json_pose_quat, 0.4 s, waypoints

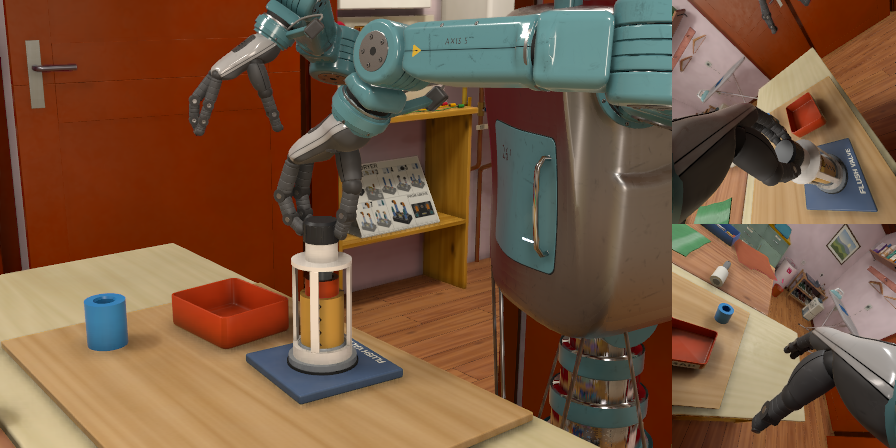R 526 -182 260, 0 0 -100, 100 0 0, 96, tips 15 -12 123, 21 106 124, 4 106 125. L 470 174 193, 0 1 -100, -68 73 1, 34, tips 13 -23 124, 22 -71 125, 5 -72 125. Base. Camera 669 1128 447, -21 -94 -25, -98 22 -1
{"right": {"position": [0.526, -0.182, 0.260], "rotation": [0.001, -0.707, -0.707, 0.000], "gripper": 0.096, "thumb": [0.015, -0.012, 0.123], "index": [0.021, 0.106, 0.124], "middle": [0.004, 0.106, 0.125]}, "left": {"position": [0.470, 0.174, 0.193], "rotation": [0.002, -0.367, 0.930, 0.004], "gripper": 0.034, "thumb": [0.013, -0.023, 0.124], "index": [0.022, -0.071, 0.125], "middle": [0.005, -0.072, 0.125]}, "base": [0.000, 0.000, 0.000]}

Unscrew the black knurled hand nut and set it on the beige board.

{"left": {"position": [0.472, 0.174, 0.193], "rotation": [0.000, -0.693, 0.721, 0.004], "gripper": 0.019, "thumb": [0.018, -0.051, 0.115], "index": [0.020, -0.053, 0.120], "middle": [0.005, -0.063, 0.122]}}
